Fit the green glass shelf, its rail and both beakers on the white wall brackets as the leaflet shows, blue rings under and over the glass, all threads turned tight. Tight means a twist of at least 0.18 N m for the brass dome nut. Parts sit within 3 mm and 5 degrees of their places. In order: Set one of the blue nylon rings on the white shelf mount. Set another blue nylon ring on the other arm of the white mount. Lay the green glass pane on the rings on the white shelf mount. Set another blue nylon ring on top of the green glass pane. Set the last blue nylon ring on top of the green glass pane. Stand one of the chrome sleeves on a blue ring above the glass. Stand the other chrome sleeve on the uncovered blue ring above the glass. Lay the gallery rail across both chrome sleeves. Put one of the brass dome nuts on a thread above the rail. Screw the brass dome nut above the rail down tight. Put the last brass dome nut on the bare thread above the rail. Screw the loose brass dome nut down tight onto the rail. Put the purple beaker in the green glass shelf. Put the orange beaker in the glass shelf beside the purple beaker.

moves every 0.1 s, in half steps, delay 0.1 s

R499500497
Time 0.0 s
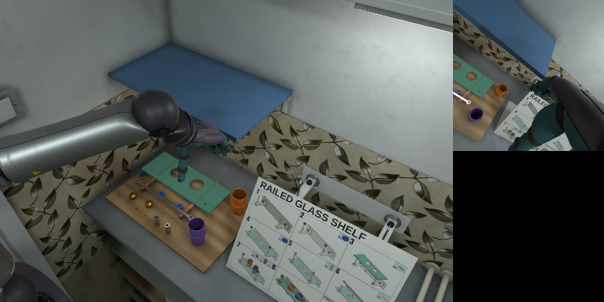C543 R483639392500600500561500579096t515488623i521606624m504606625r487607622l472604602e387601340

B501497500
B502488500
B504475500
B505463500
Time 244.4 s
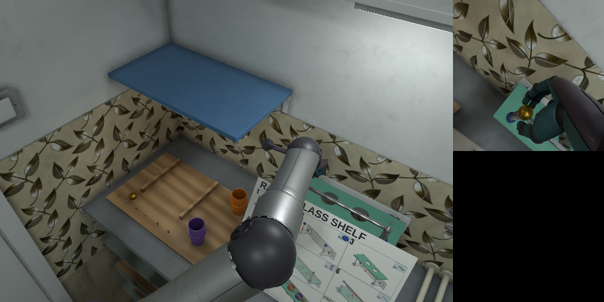C543 R554690424500600499544501590029t515525624i524569625m506569625r490540566l479539559e512617318

R501496496502376501500e570642517
R499498497504384501500
R494500500504416501500
R491500503
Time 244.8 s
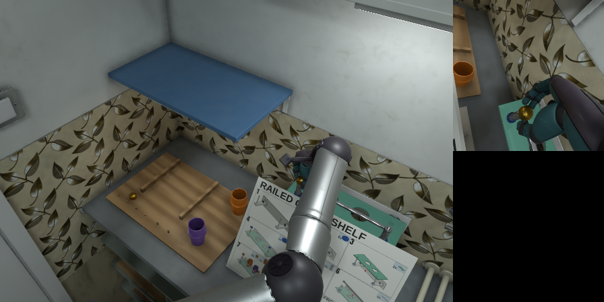C543 R554690424501600499483501599029t515525624i524569625m506569625r490540566l479539559e523637318

hold
hold
R496498501
hold
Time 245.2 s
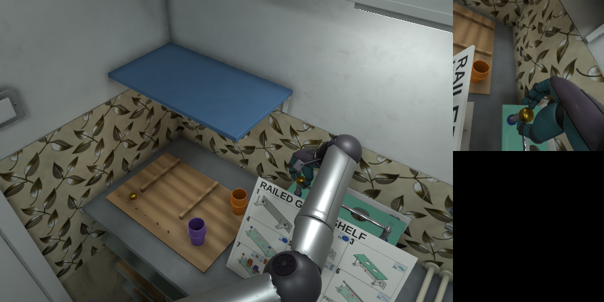C543 R553690425500600501463500593029t515525624i524569625m506569625r490540566l479539559e525642322

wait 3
R501498498
R505498497t499501500
hold
hold
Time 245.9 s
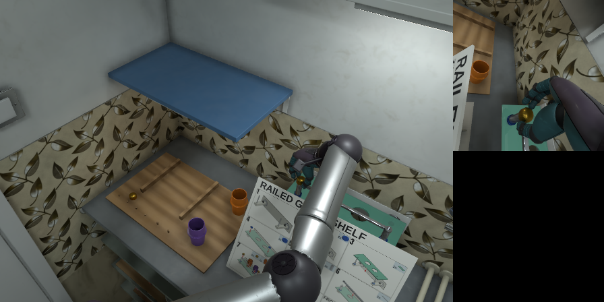C543 R553690425500600500463500593029t515524624i524569625m506569625r490540566l479539559e525642323

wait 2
Rt500505500i500495500m500495500
hold
Rt500502500i500495500m500495500
R498498499t500499500i500495500m500495500
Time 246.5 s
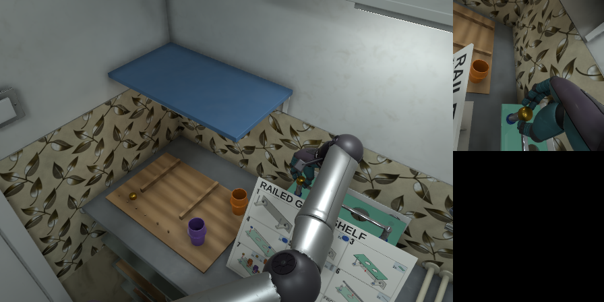C543 R554690425500600500463500593024t515527625i524566625m506565625r490540566l479539559e525642323

Ri500495500m500495500
Ri500499500m500497500
Rt501516496i499495498m500495497r500500499l500500499
Rt503530490i498489496m499490495r500500497l501500497
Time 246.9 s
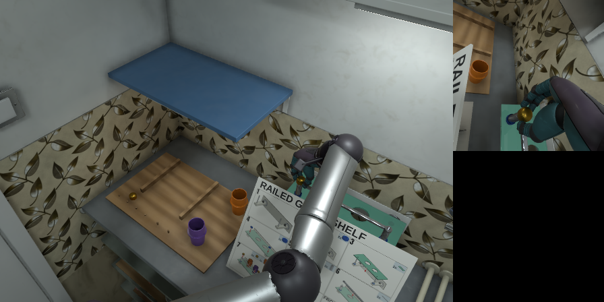C543 R554690425500600501463500593022t515525625i524562626m506561626r490540566l479539559e524642323

Rt504539483i497483493m499485491
Rt504536484m499484492r500500497l501501497
Rt503536484i497482493m499483492r500500497l501500497
Rl500500498
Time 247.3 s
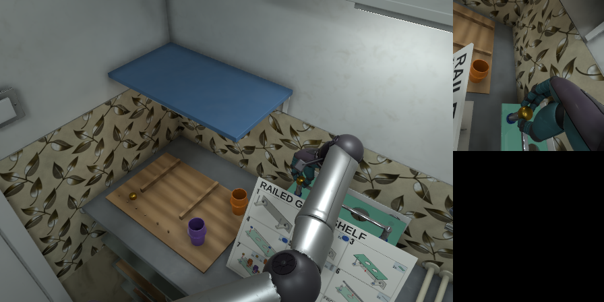C543 R554690425500600500463500593017t516529624i524562625m506560625r490540563l479539556e525642323

Ri497481493m500484493r500500497l500500498
hold
Rm500485493r500501497l500501498
hold
hold
